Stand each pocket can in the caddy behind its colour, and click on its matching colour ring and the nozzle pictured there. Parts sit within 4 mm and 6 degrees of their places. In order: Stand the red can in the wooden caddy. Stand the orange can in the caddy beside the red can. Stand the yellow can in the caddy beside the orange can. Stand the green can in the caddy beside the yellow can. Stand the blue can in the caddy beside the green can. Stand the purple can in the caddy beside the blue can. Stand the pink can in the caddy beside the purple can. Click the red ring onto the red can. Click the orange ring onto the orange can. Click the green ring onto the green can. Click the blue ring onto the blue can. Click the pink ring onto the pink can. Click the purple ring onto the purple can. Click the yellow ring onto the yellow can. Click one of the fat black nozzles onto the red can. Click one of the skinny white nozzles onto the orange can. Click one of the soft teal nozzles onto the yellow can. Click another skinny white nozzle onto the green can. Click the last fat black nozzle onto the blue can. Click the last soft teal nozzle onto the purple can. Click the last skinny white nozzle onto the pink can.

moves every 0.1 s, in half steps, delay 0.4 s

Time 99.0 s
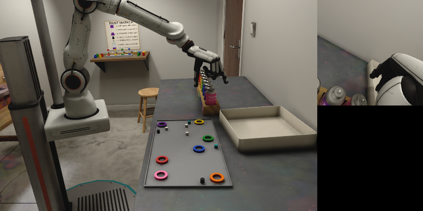C521 R560592551512599497596487474087t521495678i526639679m507567634r486557594l469556584e424491547

hold
R497498496t500502501i500499500
R489502486t500512501i500493501
R481506471t500517501i500489501
R469512449i500492499
R460518432502502501500t500511500i500494498
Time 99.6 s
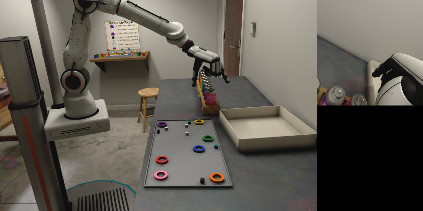C521 R560592551512599497596487474099t522485675i522647677m508562606r486557594l470555584e424491547

R450524418502508501500t499512500i499493499
R447524412501514503500t500515500i500489500
R445524411501522503500t500512500i500487500
R448524410501526503500t500509498i500487500
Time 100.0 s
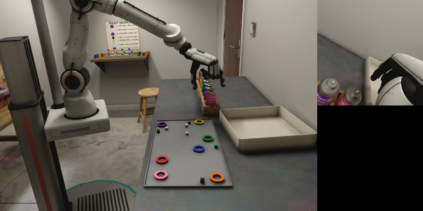C521 R556593545512599497596487474076t522501676i522634679m508562606r486557594l470555584e421491545

R448526410501530503500t500509492i500488493
R449526411499532502500t500509486i500488486
R448526410498534504500t500506488i502489480
R449524413500534504500t500503492i501496491
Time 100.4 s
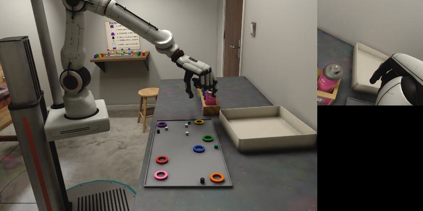C521 R545599527511599497593489464055t522516676i521621678m508562606r486557594l470555584e415489543

R449524411500536504500t501505491i500499498
R449526413500536504500t501503495i500499497
R449526413500536504500
R449526411500536504500t502500498
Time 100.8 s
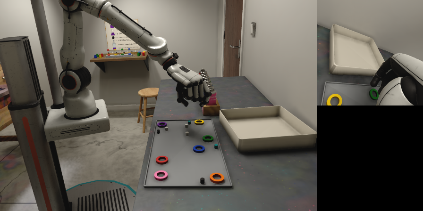C521 R534605507509600497582491444034t522528664i522604663m508562606r486557594l470555584e412489541

R449526411499534502500
R449526411499532502500t500500498
R449528411498530504500
R448530410498528504500
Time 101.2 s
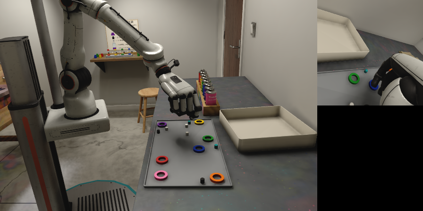C521 R523611489506600497565494425029t523531657i523601657m508562606r486557594l470555584e413489539

R448530410498524504500
R450528414499516502500
R454528420497510501500
R460528430
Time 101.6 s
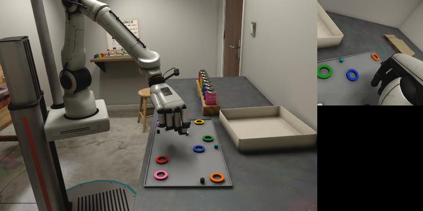C521 R510618467503600497544497410029t523532654i523601656m508562606r486557594l470555584e417490534

R472524451
R483516472
R493508488
R499500497
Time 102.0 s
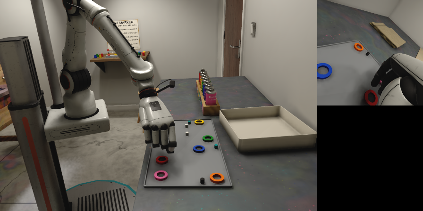C521 R500624450502600498534498406029t523532654i523601656m508562606r486557594l470555584e420492528

hold
hold
hold
hold
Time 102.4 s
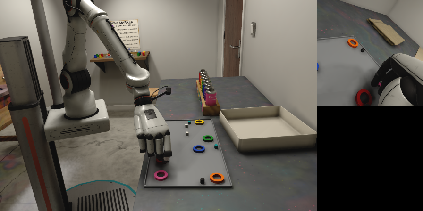C521 R496628444502600498534497406029t523532654i523601656m508562606r486557594l470555584e422493523

R502508505
R503518508
R501520507
R500516504
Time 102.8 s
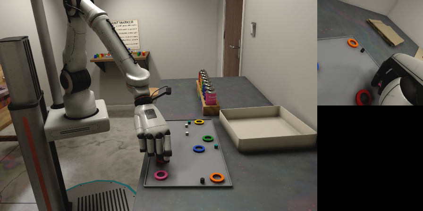C521 R496628444502600497534497406029t523532654i523601656m508562606r486557594l470555584e422493524

R499512502
R499512502
hold
hold
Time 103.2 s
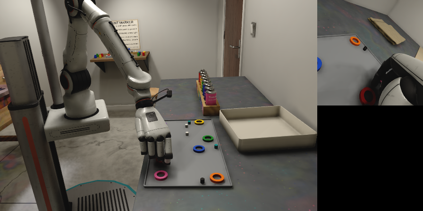C521 R497631445501600497534497406029t523532654i523601656m508562606r486557594l470555584e424494523

R500500500t500500501
hold
Rt501505501i500497500
Rt501507500i500495500
R500502500t501507500
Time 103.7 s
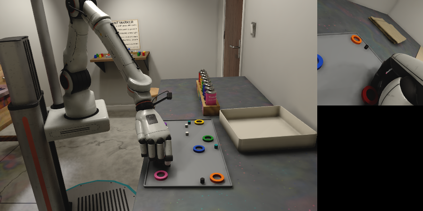C521 R497633445502600497534497406029t523532654i523601656m508562606r486557594l470555584e425495522

Rt500502500i500499500
Ri500498499m500500499r500500499
Rt501503499i501496498m500499495r500500496l500501497
Rl501501496
